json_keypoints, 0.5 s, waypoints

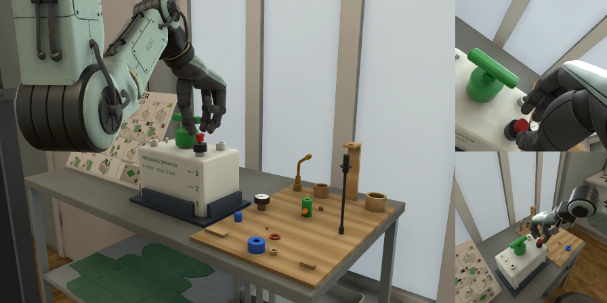R 170 424 221, 0 1 -100, 61 79 1, 26, tips 20 34 149, 31 78 150, 8 79 150, -13 49 77. Base. Camera 301 -458 385, -7 97 -24, 100 7 -1
{"arm": {"points": [169.3, 423.6, 340.5, 155.9, 406.4, 220.3, 183.7, 442.5, 220.7], "thumb": [19.6, 33.7, 148.8], "index": [31.1, 78.1, 149.9], "middle": [7.7, 78.7, 149.8], "ring": [-13.3, 48.9, 77.1]}, "base": [0.0, 0.0, 0.000]}

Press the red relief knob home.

{"arm": {"points": [151.8, 401.3, 342.2, 143.9, 392.1, 220.6, 171.4, 427.8, 224.6], "thumb": [19.5, 34.0, 148.8], "index": [30.4, 78.8, 149.9], "middle": [7.6, 78.8, 149.8], "ring": [-13.3, 48.5, 79.0]}}
